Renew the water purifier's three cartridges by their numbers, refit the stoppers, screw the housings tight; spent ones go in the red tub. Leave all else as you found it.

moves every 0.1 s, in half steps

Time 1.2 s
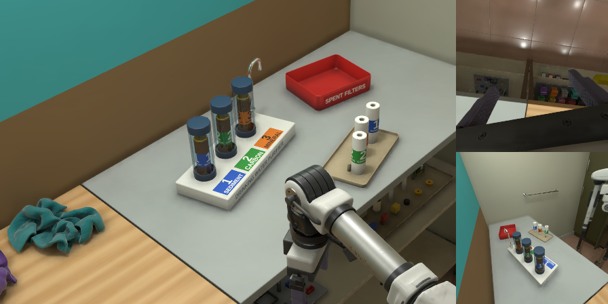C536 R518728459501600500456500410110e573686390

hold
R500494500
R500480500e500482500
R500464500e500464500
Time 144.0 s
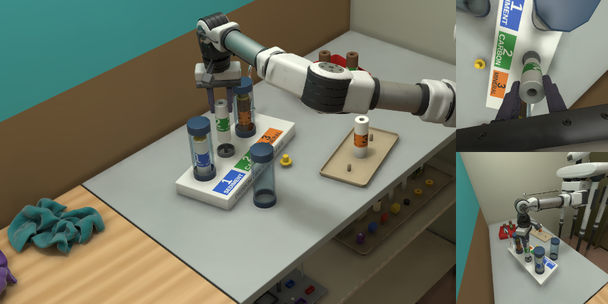C536 R479730617500600500400500504033e536674546

R500510500
R501518497
R501524497
R500526500
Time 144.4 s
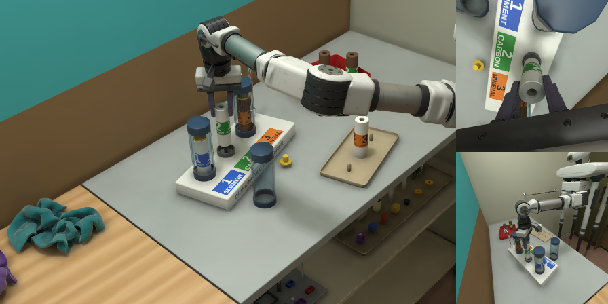C536 R479733616500600500400500504033e535676545

R501528502
R501530502
R500528500
R498534501
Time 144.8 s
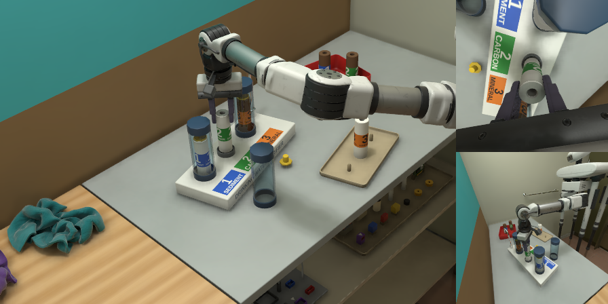C536 R479738616500600500400500504033e535678545

R498536501
R498532501
R498526501
hold
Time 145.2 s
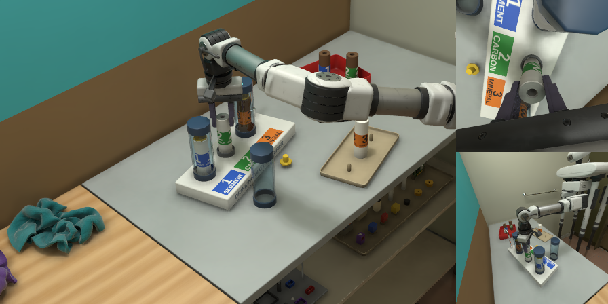C536 R479740616500600500400500504033e535679545

hold
R500520500
R500512500
R500504500
R498498501
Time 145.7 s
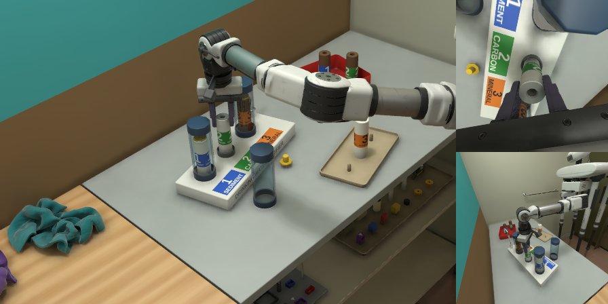C536 R479740616500600500400500504033e535679545

hold
R500496500
hold
hold
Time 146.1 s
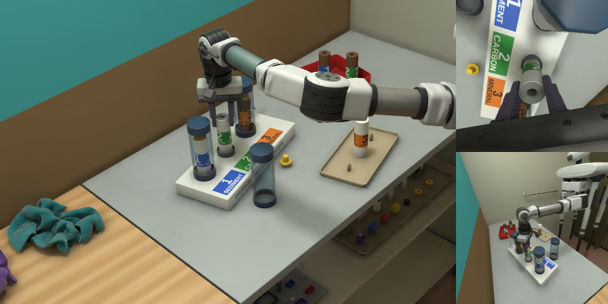C536 R479740616500600500400500504033e535679545

R500500500500500500521
hold
hold
hold
hold
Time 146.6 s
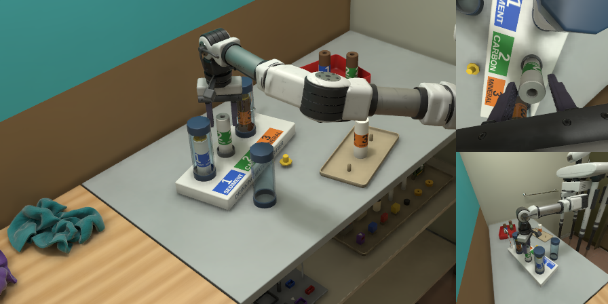C536 R479740616500600500400500504054e535679545

hold
hold
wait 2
R500486500500508500500
R500470500500518500500
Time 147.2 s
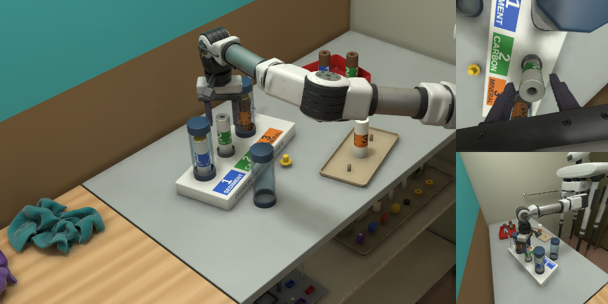C536 R479738616500600500400500508054e535679545

R502456499500526500500
R506450499500532500500e504486498
R515456499500536500500
R523468497500538500500
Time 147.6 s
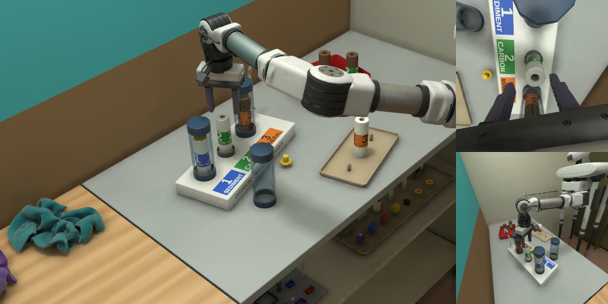C536 R480730616500600500404500528054e536675545

R534482496500538500500
R540494495500536500500
R548506493500536500500
R554514492500536500500
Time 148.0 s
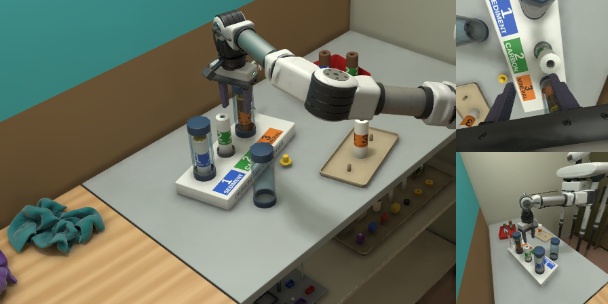C536 R490728615500600500417500556054e537674538

R559520492500536500500
R562522493500536500500
R559522492500536500500
R557524493498536501500
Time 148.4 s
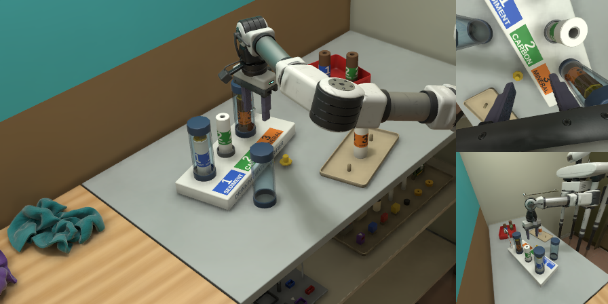C536 R503733613499600500435499576054e538675530

R554526492499536498500
R551530494499536498500
R543534496500538500500
R536538495500538500500
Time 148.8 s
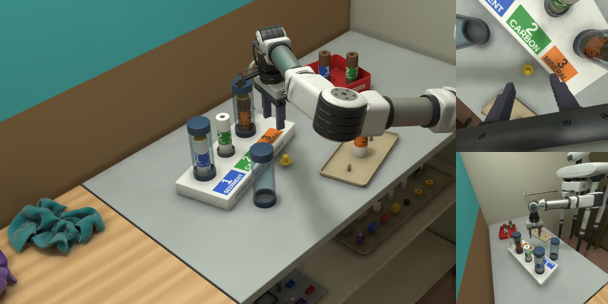C536 R513739612499600500458500591054e539677525

R531542495500536500500
R525546496500536500500
R519550497500536500500
R515554499499534498500
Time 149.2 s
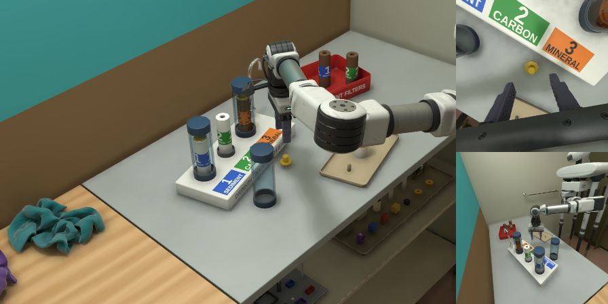C536 R518749611500600500483500599054e539682523

R508548498500530500500
R504538498500522500500e496526502
R500520500500512500500e497520499
hold
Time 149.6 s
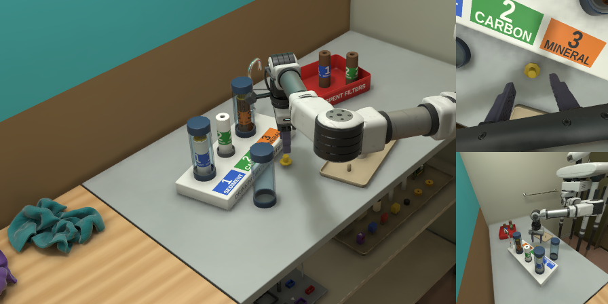C536 R519756611500600500497500600054e538688523

hold
hold
R500510500500500500488
R500524500
R500542500
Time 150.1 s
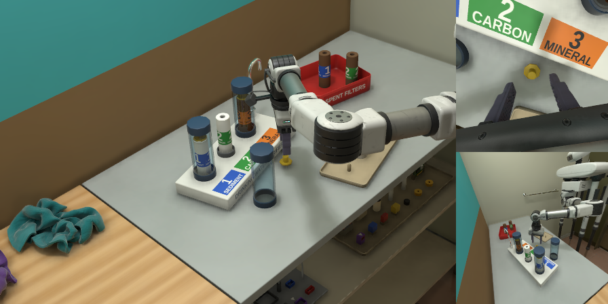C536 R519758611500600500497500600050e538689523

R500554500
R502548499
R500532500
R500516500
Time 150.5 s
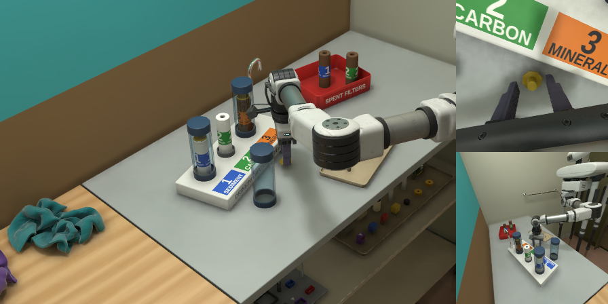C536 R519768611500600500497500600042e538693523

R500504500
hold
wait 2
R500500500500500500460
R500500500500500500460
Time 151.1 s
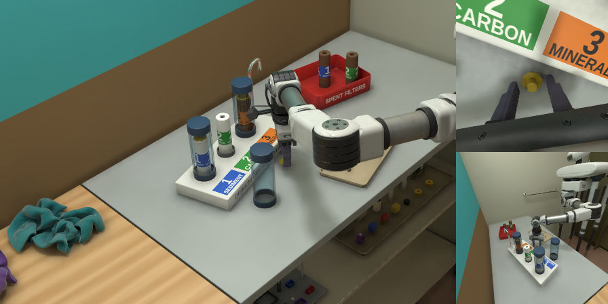C536 R519768611500600500497500600042e538694523

R500500500500500500460
R500500500500500500460
hold
hold
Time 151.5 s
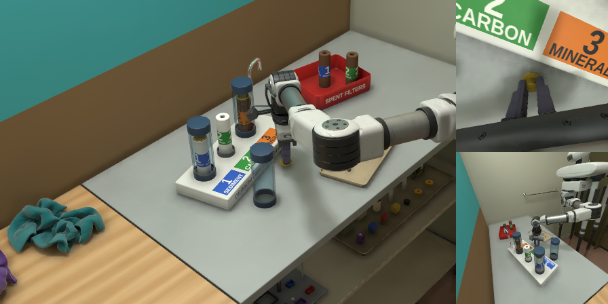C536 R519768611500600500497500600014e538694523

R500498500
R500482500
R498462501
R487432502
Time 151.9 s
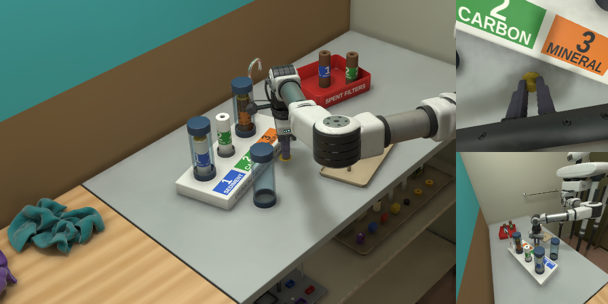C536 R519764611500600500497500600014e538692523

R472412503
R454404506
R437408508
R426414509
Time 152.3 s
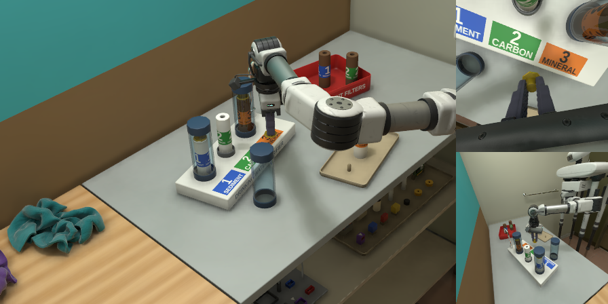C536 R508743612500600500497500600014e538683526

R422418511
R421418511
R421420511
R424424510
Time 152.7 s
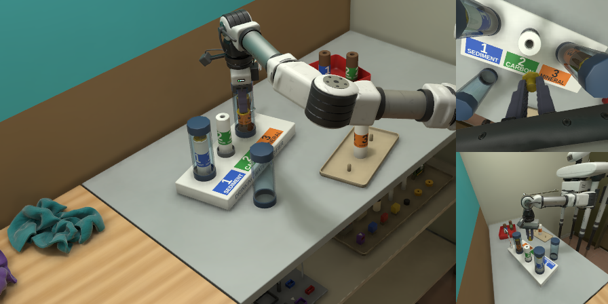C536 R493728615501600500497500600014e537676536

R428436508
R441472508
R458510506
R477532503
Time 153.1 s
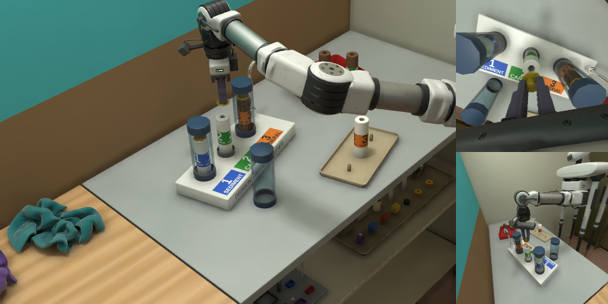C536 R480722617500600500497500600014e536674546

R489536501
R497526499
hold
hold
hold
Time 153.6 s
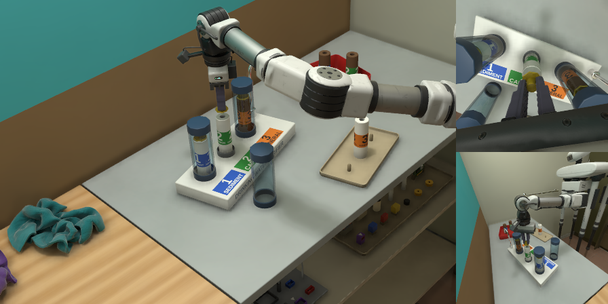C536 R479726616500600500497500600014e535677546

R500506500
R500514500
R502520499
R500520500
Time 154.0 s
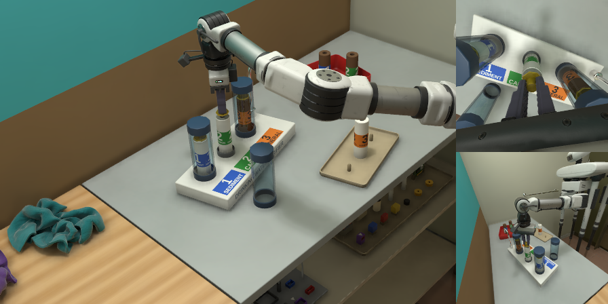C536 R479729616500600500497500600014e535678545

R500522500
R500522500
R500520500
R500522500
